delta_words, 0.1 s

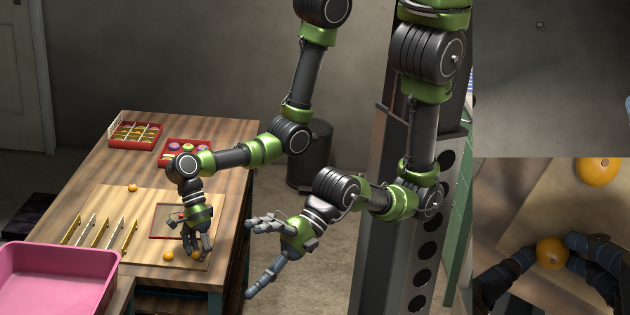R -74 993 1408, 0 100 0, -58 0 82, 24, tips 0 -21 146, 12 20 147, -12 19 147. L 54 689 959, -74 0 -67, 0 100 0, 126, tips 0 75 145, 12 -74 147, -12 -74 147. Base. Camera 1023, 1 45 89, 100 -3 0

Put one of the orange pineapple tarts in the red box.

R right 0 close 15t500502499i500499500m500497499 L right 0 tipaway 0i500500500m500500500 B500500500
